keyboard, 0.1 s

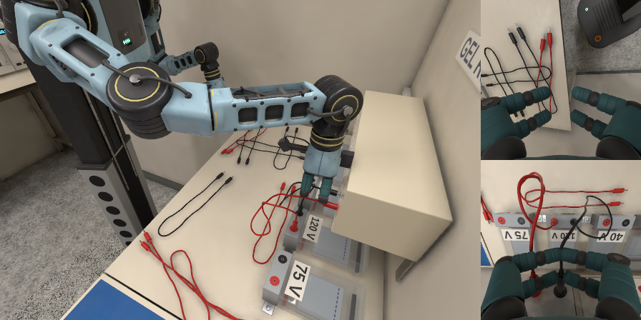R 162 393 368, 3 100 -2, 41 0 91, 0, tips 19 -4 106, 19 5 106, -19 10 107, -19 -10 107. L -78 448 875, 21 97 -11, -81 24 53, 24, tips 19 20 109, 19 -20 109, -19 -20 109, -19 21 109. Base. Camera 580, -1 63 78, 100 2 0

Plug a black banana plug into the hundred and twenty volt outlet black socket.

R> d3 f1 s1
